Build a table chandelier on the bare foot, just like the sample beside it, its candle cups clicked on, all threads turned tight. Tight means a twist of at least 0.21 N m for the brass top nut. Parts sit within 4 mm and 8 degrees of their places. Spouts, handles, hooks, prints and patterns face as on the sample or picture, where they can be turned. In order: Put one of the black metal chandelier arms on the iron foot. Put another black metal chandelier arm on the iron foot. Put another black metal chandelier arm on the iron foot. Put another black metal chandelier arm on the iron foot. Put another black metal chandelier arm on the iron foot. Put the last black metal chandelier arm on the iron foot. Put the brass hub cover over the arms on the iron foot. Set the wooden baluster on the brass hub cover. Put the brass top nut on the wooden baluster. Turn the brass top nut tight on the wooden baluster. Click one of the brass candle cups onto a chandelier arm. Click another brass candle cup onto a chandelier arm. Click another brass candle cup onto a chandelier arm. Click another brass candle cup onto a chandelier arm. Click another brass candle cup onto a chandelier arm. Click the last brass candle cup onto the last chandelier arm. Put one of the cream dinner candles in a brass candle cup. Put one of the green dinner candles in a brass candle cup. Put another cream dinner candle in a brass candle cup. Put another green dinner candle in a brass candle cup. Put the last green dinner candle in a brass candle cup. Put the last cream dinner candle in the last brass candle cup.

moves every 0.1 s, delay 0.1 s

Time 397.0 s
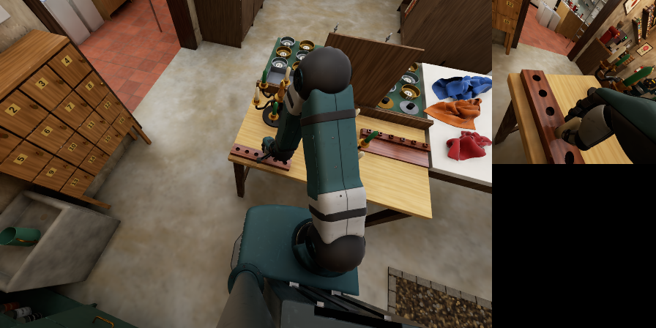C563 R525699367500600500481500598012t515532624i525558626m507559625e536559330

hold
R500497500
R500492500t502516495
R500484500
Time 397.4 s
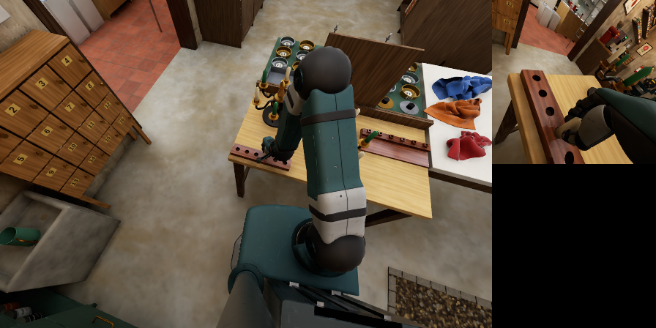C563 R525698367500600500481500598012t515532624i525558626m507559625e536557328

R501477500i497491497m499493497
R504469500
R508460502500501499500t502517495m499492497
R515457504500503499500
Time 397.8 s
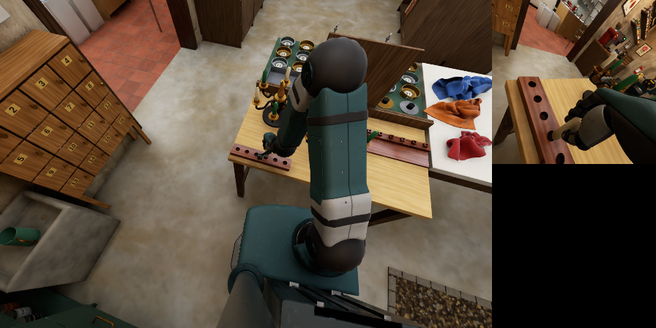C564 R526686367500600500482500598012t515532624i524558626m506559625e539546319

R523458507500505499500t502518494i498489496
R531463509500507499500
R538469511500509499500
R543474512500510499500
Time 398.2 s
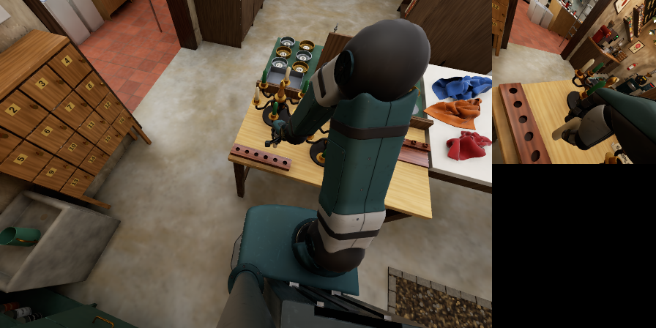C563 R535671370501600500489500599011t515532624i524558626m506559625e544537308

R546479513500510499500
R547482513500510499500
R548483514500510499500
R546485512500509499500
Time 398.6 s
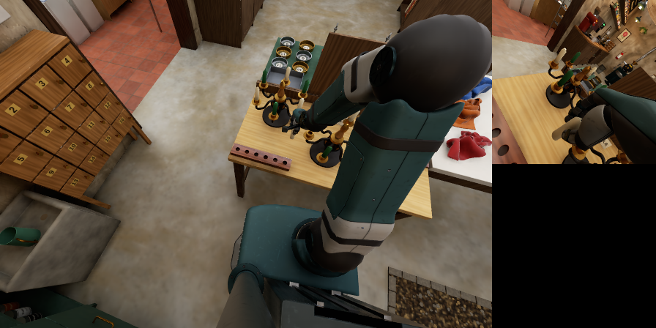C563 R556660376502600500506500600011t515532624i524558626m506559625e553532301

R540489510500507499500
R530495507500505499500
R519502504500503499500
R510504502
